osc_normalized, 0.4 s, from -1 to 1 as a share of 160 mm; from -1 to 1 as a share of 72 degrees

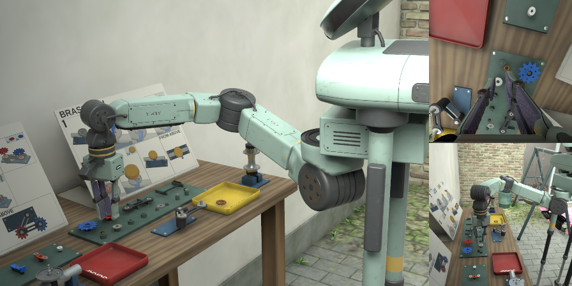R 758 94 68, -1 -1 -100, 100 -1 -1, 19. Camera -90 1233 675, 41 -86 -30, -91 -42 -4

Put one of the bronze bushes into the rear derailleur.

[0.065, 0.053, -0.073, 0.006, 0.002, 0.001, 0.68]
